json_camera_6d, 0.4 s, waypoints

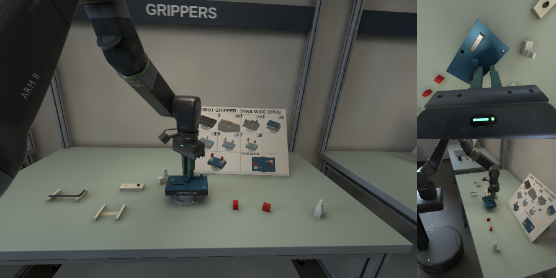R -70 117 649, -4 95 32, -73 -24 64, 16. Base. Camera 396, 4 -95 -32
{"arm": {"position": [-0.070, 0.117, 0.649], "rotation": [-0.687, 0.209, -0.696, -0.726, -0.244, 0.643], "gripper": 0.016}, "base": [0.000, 0.000, 0.000]}

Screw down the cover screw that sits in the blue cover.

{"arm": {"position": [-0.071, 0.118, 0.650], "rotation": [0.118, 0.319, -0.940, -0.992, -0.001, -0.125], "gripper": 0.016}, "base": [0.000, 0.000, 0.000]}
